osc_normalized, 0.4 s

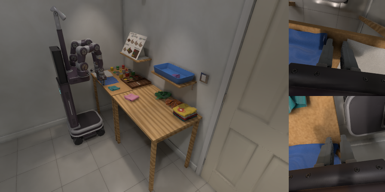R 295 -117 19, 1 3 -100, -100 1 -1, 19. L 317 124 19, -1 -3 -100, 2 100 -3, 21. Base. Camera -320 -1964 951, 49 71 -50, 83 -56 2

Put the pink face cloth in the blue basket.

[-0.001, -0.015, 0.131, 0.000, 0.000, 0.000, 0.54, 0.007, 0.042, 0.132, -0.005, 0.002, -0.029, 0.49, 0.000, 0.000, 0.000]
